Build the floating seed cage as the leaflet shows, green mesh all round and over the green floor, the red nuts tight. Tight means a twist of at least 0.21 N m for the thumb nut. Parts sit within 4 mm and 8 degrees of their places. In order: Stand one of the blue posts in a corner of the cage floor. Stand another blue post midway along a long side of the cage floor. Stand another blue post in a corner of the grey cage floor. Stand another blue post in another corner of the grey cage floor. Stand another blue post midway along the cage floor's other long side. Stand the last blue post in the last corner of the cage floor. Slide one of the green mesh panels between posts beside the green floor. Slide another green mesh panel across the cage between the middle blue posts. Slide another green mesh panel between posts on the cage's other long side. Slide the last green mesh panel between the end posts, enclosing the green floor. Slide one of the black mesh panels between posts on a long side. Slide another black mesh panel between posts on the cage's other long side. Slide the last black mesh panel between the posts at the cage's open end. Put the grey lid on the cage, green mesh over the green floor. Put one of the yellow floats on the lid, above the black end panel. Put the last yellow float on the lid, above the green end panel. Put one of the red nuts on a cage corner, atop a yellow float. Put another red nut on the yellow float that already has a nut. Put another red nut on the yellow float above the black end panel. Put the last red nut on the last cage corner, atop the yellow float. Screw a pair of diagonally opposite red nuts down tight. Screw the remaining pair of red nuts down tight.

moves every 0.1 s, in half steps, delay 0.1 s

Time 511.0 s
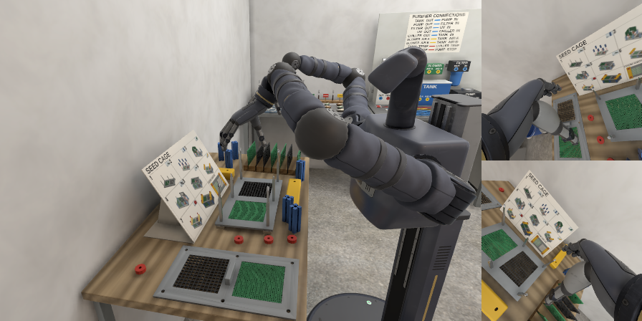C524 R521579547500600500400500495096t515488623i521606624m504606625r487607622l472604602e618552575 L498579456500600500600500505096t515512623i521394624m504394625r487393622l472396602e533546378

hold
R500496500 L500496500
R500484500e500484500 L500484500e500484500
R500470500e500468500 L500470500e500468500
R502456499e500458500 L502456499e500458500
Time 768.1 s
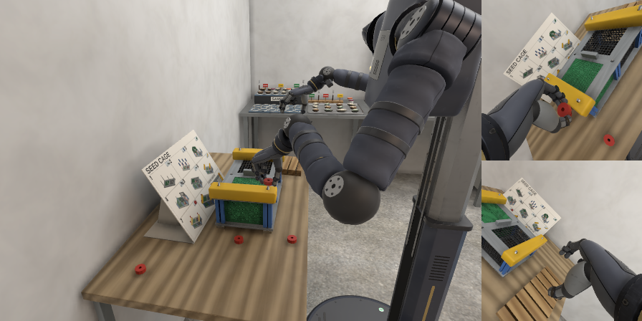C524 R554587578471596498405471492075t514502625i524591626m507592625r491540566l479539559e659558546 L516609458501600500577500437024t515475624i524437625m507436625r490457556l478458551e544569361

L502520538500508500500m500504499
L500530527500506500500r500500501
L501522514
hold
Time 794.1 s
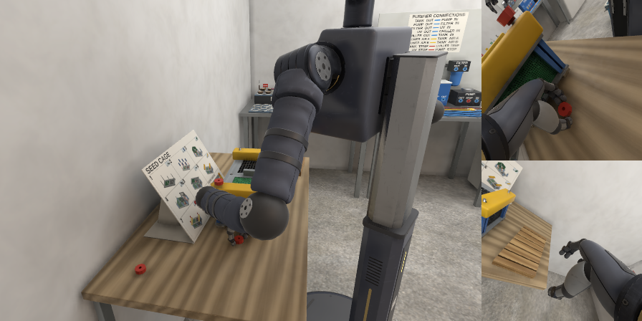C524 R596604599474596512413471540075t514502625i524591626m507592625r491540566l479539559e671575519 L491660450500600500433500426035t515479624i524429625m506429625r490460566l479461560e507584370

Lt500496500i500504500m500505500
Lt500496500i500504500m500505500
Lt500495500i500504500m500505500
Lt499500500i500505500m500500499
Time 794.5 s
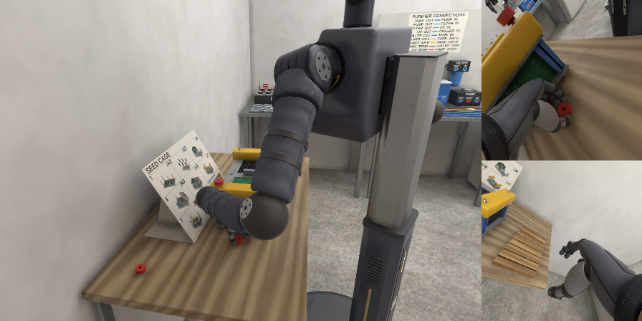C524 R596604599474596512413471540075t514502625i524591626m507592625r491540566l479539559e671575519 L491660450500600500433500426027t516476625i524434625m506435626r490460566l479461560e507584370

Lt500497499i500501500m500502499
Lt500492498i499501499m500504498r500500499l500500499
Lt501489498i499502499m500505499r500500497l500500497
Li499503499l501500497
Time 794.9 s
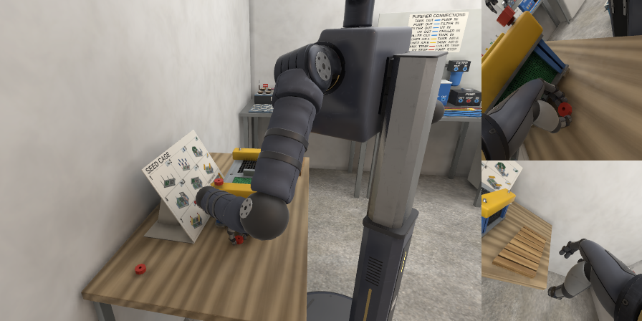C524 R596604598474596512413471540075t514502625i524591626m507592625r491540566l479539559e671575519 L491660450500600500433500426026t515475624i524434625m506435625r490460566l479461559e507584370

Lt500492498r500500497
Lr500500497l501499498
L500498500l500500498
L501488499r500500497l500500498
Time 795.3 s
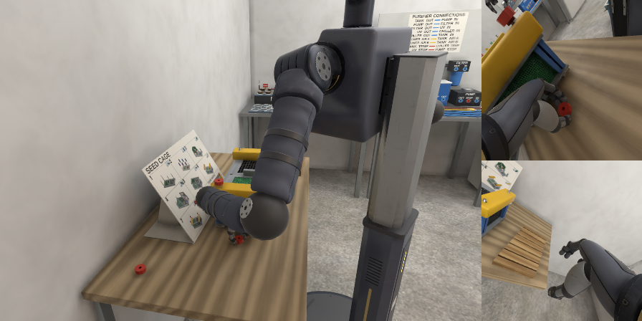C524 R596604599474596512413471540075t514502625i524591626m507592625r491540566l479539559e671575519 L491660450500600500433500426025t515474624i524434625m506435626r490460562l479460556e507584370

L504474496l500500498
L518468487r500499497l500499498
L534466475
L553460463
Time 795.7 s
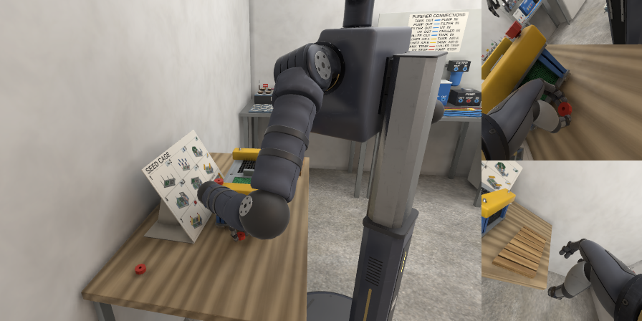C524 R596604599474596512413471540075t514502625i524591626m507592625r491540566l479539559e671575519 L494654448499600500433500426025t515474624i524434625m506435626r490459558l479460553e507581367

L563452456i500504499r499499499l500499499e530448443
L563454456e531446448
L554460462t500491498m500506498r500499499l500499499e526448457
L540472472t500490498i499504499r500499499
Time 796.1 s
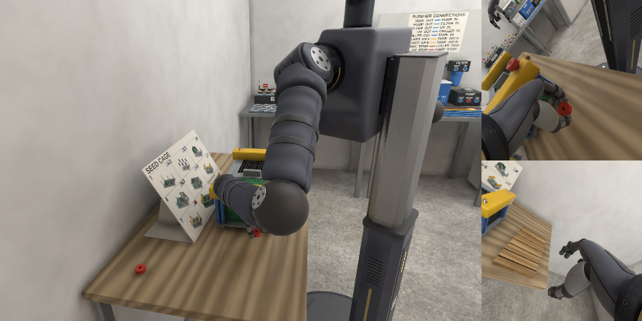C524 R596604598474596512413471540075t514502625i524591626m507592625r491540566l479539559e671575519 L507644439499600500433500426025t515474624i524434625m506435626r490458557l478459552e512570355

L525482483r500499499l500500499
L510492493
L503498497
hold
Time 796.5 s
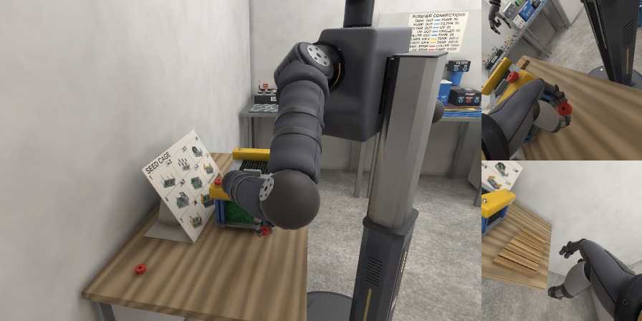C524 R596604599474596512413471540075t514502625i524591626m507592625r491540566l479539559e671575519 L512641436499600500433500426025t515474624i524434625m506435626r490457556l478458551e515564351

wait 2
R500490500e500492500 L500490500e499492501
R500474500e500476500 L500474500e499476501
R500460500e500462500 L500460500e499462501
R500452500e501456501 L500452500e499456499
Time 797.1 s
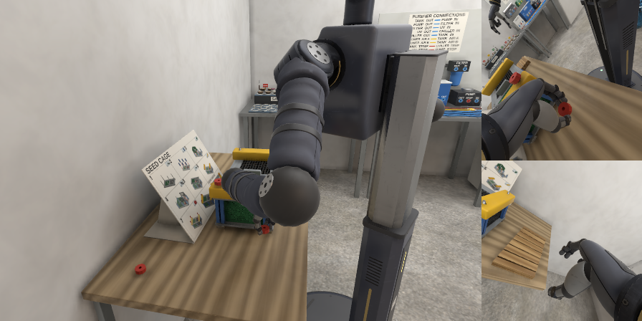C524 R596602599474596512413471540075t514502625i524591626m507592625r491540566l479539559e671573519 L512638436500600500433500426025t515474624i524434625m506435626r490457556l478458551e515561350

R500452500e501456501 L500452500e499456499
R500456500e500458500 L500456500e497458500
R500460500e500460500 L500460500e499460501
R500468500e499462499 L500468500e501466501
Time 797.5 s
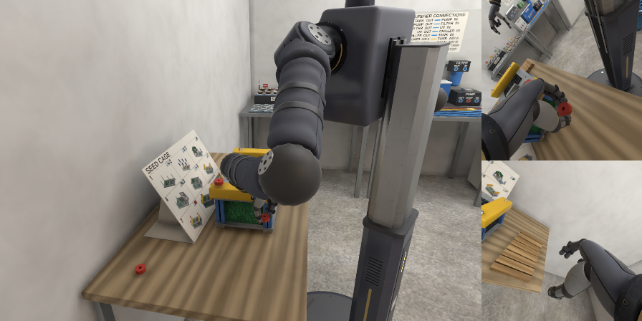C524 R596591599474596512413471540075t514502625i524591626m507592625r491540566l479539559e672563519 L512628436500600500433500426025t515474624i524434625m506435626r490457556l478458551e515551350

R500484500e497472497 L500482500e504478504
L500496500
R500500500
hold
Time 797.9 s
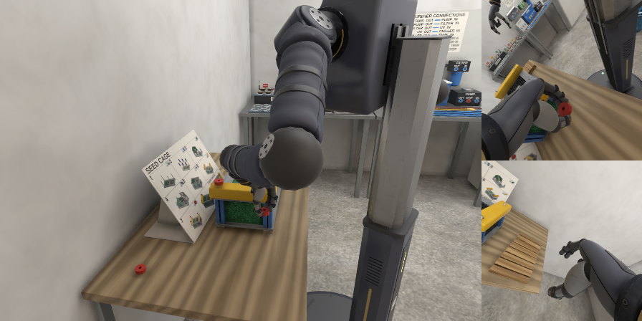C524 R596587599474596512413471540075t514502625i524591626m507592625r491540566l479539559e671558519 L512623436500600500433500426025t515474624i524434625m506435626r490457556l478458551e515546351

hold
L500478500
L500454506
L496432522500496500500
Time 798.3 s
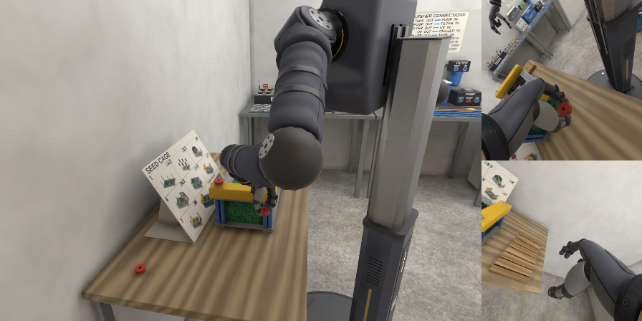C524 R596587599474596512413471540075t514502625i524591626m507592625r491540566l479539559e671558519 L512622436500600500433500426025t515474624i524434625m506435626r490457556l478458551e515545350

L492420542500490500500
L490426566500486500500e473532527
L487438584500482500500e468562548
L485456597500480500500e463582572
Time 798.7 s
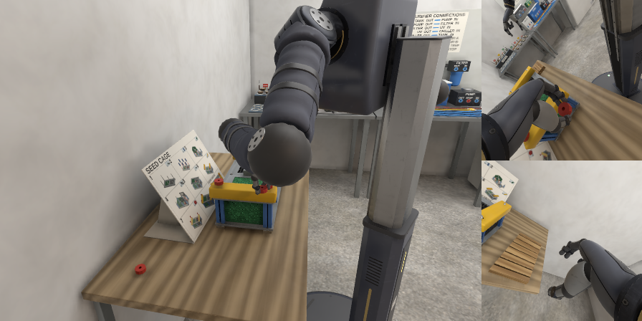C524 R596587598474596512413471540075t514502625i524591626m507592625r491540566l479539559e671558519 L510606445499600500438500422025t515474624i524434625m506435626r490457556l478458551e510546352

L485470605500480500500e467594592
L485482608501480499500e475594606
R500500500 L483490610501480499500t501490498m500507497e483586612
L483494610500480500500t501489498i499505499e490574617
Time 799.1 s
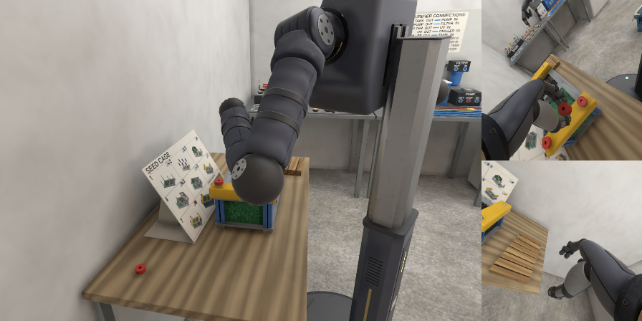C524 R596587599474596512413471540075t514502625i524591626m507592625r491540566l479539559e671558519 L507599467500600499450499413025t515474624i524434625m506435626r490457556l478458551e503565371

L485496608500478500500e494560616
L485500608503478500500e497546613
L485500608503480500500e499536612
L483498607500480500500e500526610
